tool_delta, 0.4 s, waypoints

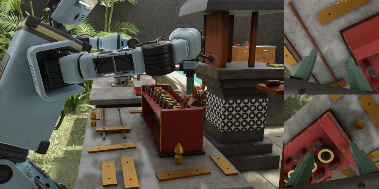R 196 228 1118, -1 100 1, -26 1 -96, 66. L -51 266 1680, 1 100 0, 86 -1 -52, 53. Base. Camera 506, 0 22 98, 100 1 0

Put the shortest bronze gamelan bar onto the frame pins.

R557533501500500552500 L500500500500500500500 B500500500
